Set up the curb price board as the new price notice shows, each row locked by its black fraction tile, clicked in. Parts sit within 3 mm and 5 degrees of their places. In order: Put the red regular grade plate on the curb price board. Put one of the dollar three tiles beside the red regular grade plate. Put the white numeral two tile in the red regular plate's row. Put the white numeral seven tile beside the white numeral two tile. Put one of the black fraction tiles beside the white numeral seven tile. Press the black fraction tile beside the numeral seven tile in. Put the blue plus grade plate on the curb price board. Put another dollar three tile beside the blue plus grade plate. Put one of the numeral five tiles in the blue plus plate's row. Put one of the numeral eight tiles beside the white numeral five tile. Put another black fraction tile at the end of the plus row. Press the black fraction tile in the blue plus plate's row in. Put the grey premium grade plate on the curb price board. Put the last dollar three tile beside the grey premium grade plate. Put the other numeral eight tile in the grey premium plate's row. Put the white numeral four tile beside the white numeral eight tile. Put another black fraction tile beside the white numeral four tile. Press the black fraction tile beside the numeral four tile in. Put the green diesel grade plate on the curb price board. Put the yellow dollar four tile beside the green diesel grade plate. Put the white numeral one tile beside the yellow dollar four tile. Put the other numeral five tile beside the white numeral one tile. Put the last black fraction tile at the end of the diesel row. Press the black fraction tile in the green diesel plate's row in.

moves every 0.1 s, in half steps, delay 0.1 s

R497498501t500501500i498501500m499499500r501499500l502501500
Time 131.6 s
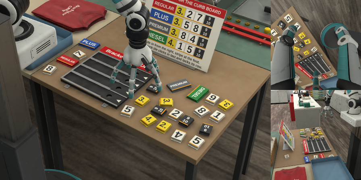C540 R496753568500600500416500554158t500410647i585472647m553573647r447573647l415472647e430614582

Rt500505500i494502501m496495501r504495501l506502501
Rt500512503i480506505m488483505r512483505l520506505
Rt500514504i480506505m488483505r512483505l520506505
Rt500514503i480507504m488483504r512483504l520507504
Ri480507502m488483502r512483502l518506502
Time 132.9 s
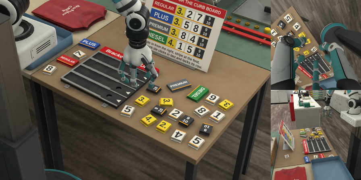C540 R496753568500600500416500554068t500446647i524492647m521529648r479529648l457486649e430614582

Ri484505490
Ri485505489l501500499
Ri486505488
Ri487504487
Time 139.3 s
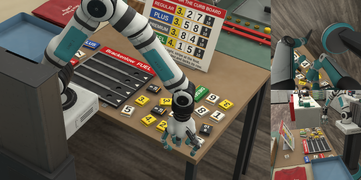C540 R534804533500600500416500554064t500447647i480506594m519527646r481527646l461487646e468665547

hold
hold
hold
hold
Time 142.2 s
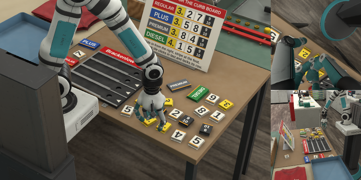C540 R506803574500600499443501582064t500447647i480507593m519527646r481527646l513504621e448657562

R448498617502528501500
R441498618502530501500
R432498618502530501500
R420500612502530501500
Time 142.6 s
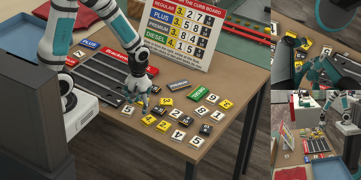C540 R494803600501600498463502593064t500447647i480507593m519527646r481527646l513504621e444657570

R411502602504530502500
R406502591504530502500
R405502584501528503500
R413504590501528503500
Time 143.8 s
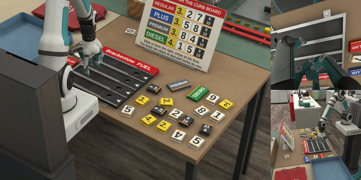C540 R441806666500600498529502596064t500447647i480507593m519527646r481527646l513504621e430668603

R428510605502528501500
R431510599502528501500
R438510589502526501500
R452510567502520501500
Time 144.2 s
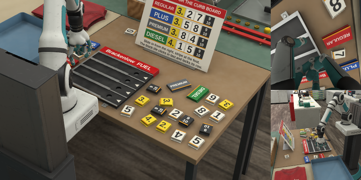C540 R425809688500600498549502587064t500447647i480507593m519527646r481527646l513504621e424678616

R468506544502512501500
R486502522504506502500
R496500507
R501500498
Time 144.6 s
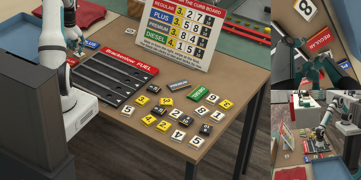C540 R419811697500600499556501583064t500447647i480507593m519527646r481527646l513504621e422682620

hold
hold
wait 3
R503498495
hold
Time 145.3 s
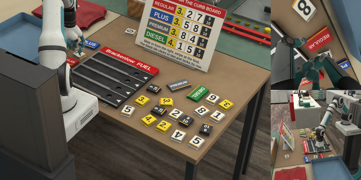C540 R420811697499600499556501583064t500447647i480507593m519527646r481527646l513504621e422682620

R502496496
hold
hold
R499504497
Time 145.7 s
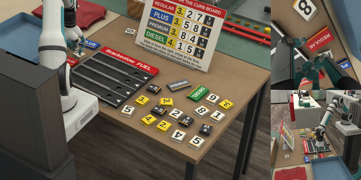C540 R420811697499600499556501583064t500447647i480507593m519527646r481527646l513504621e423681620

R498512495
R498520495
R500528496499500502500
R500532496
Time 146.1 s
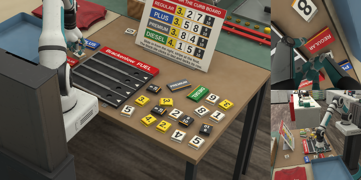C540 R419814696499600499556501583064t500447647i480507593m519527646r481527646l513504621e422683622

R500530496
R499522497
R499514497
hold
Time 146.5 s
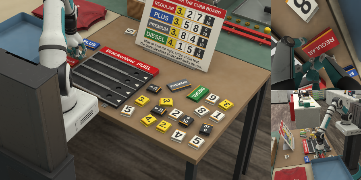C540 R419821696499600498556502583064t500447647i480507593m519527646r481527646l513504621e422686624

hold
hold
Rt500507502m498497501r502497501
hold
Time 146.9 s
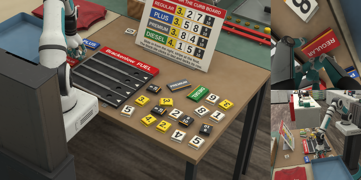C540 R419821696499600498556502583063t500447647i480507593m519527646r481527646l513504621e422686624

Rt500508501m498496500r502496500
Rt500510499m498496499r502496499
Rt500511499
Rt500510499r502498499
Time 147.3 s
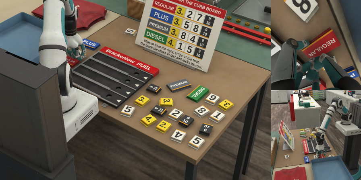C540 R419821696499600498556502583051t500457648i480507593m517523647r483523647l513504621e422686624

Rt500510499m498497499r503496499
Rt500512498m497495499r503494499
Rt500513497
Rm497493498r502491497
Rm497491497r501490497
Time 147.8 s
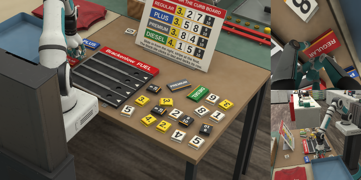C540 R419821696499600499556502583051t500461649i480507593m516525648r483525648l513504621e422686624

Rm499490497r500489497
R502498496
R502482496
R504462497
R510444494
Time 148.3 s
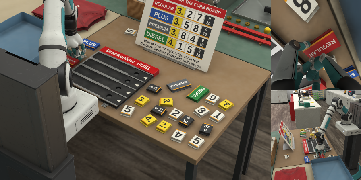C540 R419819696499600499556502583050t500461649i480507593m516525648r483525649l513504621e423684623

R523440490
R552454478501502498500
R585472463
R604482455501502498500
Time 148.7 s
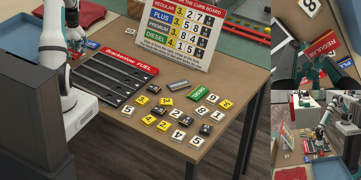C540 R428808693499600499556501583050t500461649i480507593m516525648r483525649l513504621e427677616

R613484451502502496500
R616486450
R618488451502500496500
R619492449502502496500
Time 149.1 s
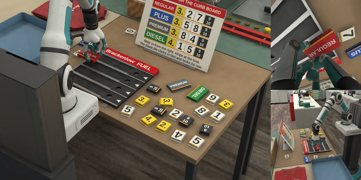C540 R453806682501600500557499582050t500461649i480507593m516525648r483525649l513504621e438672609

R617496448
R617500448502502496500
R618504451
R618508451502500496500
